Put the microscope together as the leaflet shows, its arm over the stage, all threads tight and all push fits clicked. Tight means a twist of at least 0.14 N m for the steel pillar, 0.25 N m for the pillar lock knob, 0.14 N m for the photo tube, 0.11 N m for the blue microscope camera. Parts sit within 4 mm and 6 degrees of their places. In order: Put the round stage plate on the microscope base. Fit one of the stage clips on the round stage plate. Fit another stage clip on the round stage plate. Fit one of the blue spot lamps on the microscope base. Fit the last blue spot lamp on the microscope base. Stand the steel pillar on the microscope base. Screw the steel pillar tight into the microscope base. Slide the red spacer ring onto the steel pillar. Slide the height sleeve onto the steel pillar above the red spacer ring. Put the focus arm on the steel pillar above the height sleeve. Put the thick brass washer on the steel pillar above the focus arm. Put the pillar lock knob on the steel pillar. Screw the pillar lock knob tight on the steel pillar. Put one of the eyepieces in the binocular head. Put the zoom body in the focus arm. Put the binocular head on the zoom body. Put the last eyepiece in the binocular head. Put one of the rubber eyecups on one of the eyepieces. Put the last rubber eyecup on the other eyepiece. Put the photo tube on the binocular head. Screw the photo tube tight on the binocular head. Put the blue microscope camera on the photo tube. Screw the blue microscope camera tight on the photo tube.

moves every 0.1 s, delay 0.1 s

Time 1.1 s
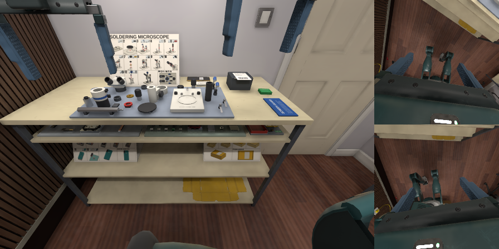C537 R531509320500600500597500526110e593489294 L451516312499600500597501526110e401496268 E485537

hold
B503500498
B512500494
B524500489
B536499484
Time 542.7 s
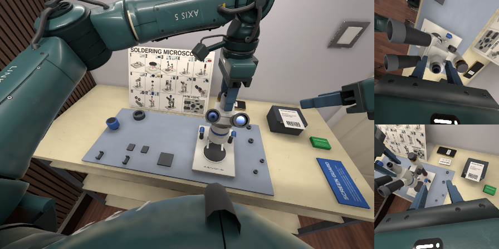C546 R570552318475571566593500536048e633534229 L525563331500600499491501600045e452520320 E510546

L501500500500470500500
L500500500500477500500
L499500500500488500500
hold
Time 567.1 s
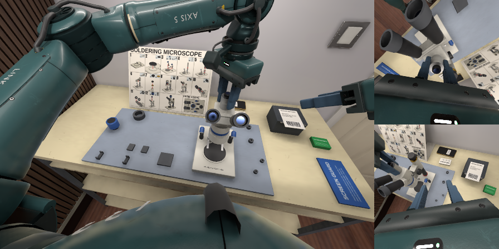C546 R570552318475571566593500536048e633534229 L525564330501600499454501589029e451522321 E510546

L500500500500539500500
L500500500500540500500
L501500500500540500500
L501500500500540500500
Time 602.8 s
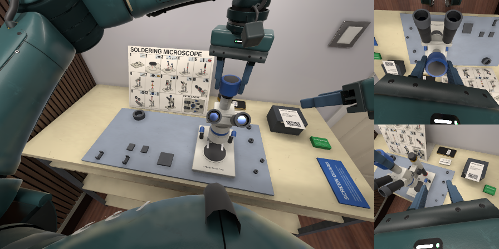C546 R570551318475571566593500536048e633534229 L525552330500600500411500546047e452511318 E510546

L500501500500551500500
L500501500500551500500
L501501500500551500500e500499500
L501501500500552500500e500495498
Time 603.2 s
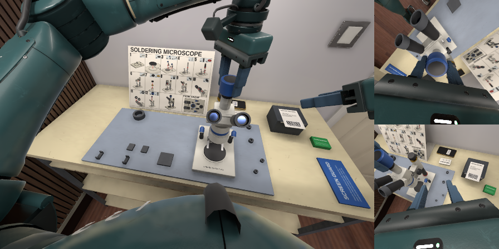C546 R570551318475571566593500536048e633534229 L525552330500600500467500595047e453515319 E510546

L500501500500552500500
L500501500500551500500
L501501500500551500500e500500500
L500501500500551500500e499495499
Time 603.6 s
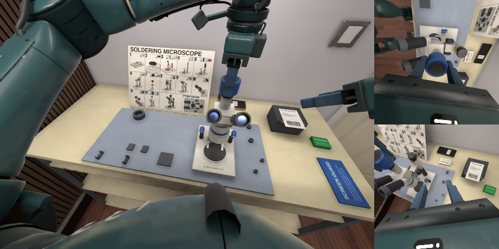C546 R570551318475571566593500536048e633534229 L525552330500600500542500591047e453514319 E510546

L500501500500551500500
L501501500500552500500
L501501501500552500500e501501500
L501501500500551500500e500496498
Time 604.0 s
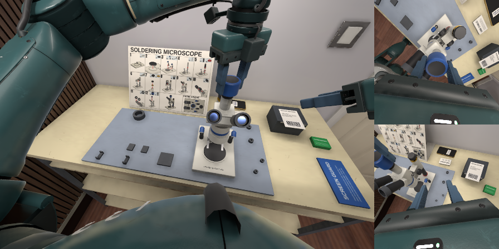C546 R570552318475571566593500536048e633534229 L525552331499600500594500535047e453515319 E510546

L501501500500549500500e500499500
L501501500500538500500
L500501500500525500500
L500501500500513500500
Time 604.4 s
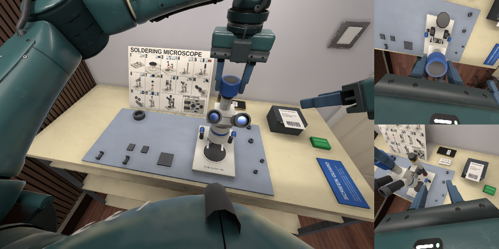C546 R570552318475571566593500536048e633534229 L525552331500600501596501473047e453514319 E510546

hold
hold
L500501500500500500514
L500501500500500500510
